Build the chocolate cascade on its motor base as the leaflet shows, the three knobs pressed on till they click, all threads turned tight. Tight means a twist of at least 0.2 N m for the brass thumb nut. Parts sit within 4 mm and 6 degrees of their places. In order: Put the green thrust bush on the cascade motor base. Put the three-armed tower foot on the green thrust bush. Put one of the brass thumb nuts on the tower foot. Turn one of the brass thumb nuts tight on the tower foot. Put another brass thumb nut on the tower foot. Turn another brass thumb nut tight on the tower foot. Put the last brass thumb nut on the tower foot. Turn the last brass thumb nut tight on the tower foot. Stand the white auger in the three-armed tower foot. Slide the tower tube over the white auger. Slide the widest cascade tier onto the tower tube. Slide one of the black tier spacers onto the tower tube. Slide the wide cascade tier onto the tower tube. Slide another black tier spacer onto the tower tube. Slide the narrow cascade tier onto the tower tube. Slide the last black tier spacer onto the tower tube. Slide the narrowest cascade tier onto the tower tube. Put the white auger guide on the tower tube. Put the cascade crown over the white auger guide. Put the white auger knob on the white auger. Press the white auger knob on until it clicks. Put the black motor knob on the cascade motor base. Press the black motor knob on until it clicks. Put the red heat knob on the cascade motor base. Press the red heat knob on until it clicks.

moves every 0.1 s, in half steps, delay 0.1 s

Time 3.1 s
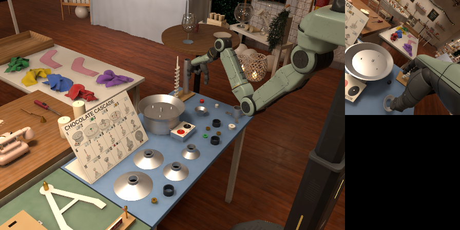C534 R541707647500600500418500557060t520501649i520607650m508553590r487548580e603700574

R512556457500466500500t500510495i501490486
R513554460500466500500t501511488i502491484
R510552463498464499500t501510484i501495491
R511550466498464499500t501507486i501496495
R511548469498466499500t501504491i501497498
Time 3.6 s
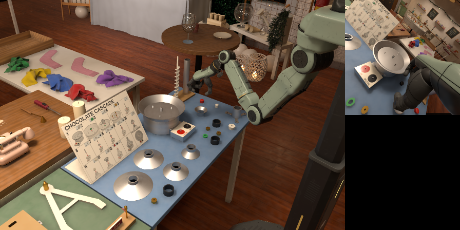C534 R544723636501600502404500527033t521519638i522590632m508553590r487548580e610706565

R511548469498466499500t501504496
R511548466498466499500i500498499m500500499r500500499
R512550465500466500500t501508498i501493498m500500496r500500497
R512552465499464502500t500501500i499500500m500499500r500501500
R514558461497464501500i500502501m500500501r500500501
